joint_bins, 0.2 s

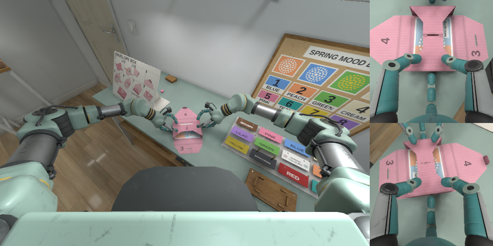R joints 63 41 -80 87 -90 58 -131, 531 -90 62, 5 70 -72, 84 -42 -35, 46, tips 0 -31 147, 26 15 146, -27 15 147. L joints 71 38 -96 89 -84 46 -124, 520 64 40, 4 -67 -74, -84 -43 34, 45, tips 0 31 146, 27 -15 147, -26 -15 146. Torso joints 392. Base. Head 0 52. Camera 102 0 619, 61 0 -79, 0 -100 0

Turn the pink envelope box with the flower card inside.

128 127 126 127 126 127 129 81 128 128 128 128 128 128 128 128 128 128 128 128 129 128 128 129 81 128 128 128 128 128 128 128 128 128 128 128 128 128 128 128
